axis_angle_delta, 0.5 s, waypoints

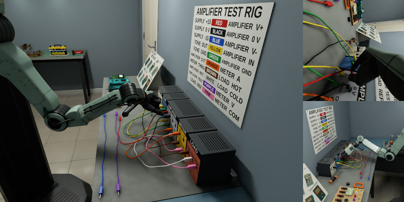R 569 431 99, 60 45 -67, -60 80 0, 3, tips 20 40 148, 22 72 150, 8 52 88, -14 48 79. Base. Camera 944 -334 576, -44 78 -44, 87 49 1

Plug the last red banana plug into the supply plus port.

position: -2.9 -1.3 2.7; rotation: -0.19 0.54 -0.82 14.5; gripper: 0.7; thumb: 0.0 -0.3 0.0; index: -0.1 0.3 0.0; middle: 0.0 0.0 0.1; ring: 0.0 0.0 0.0
base: 0.0 0.0 0.0
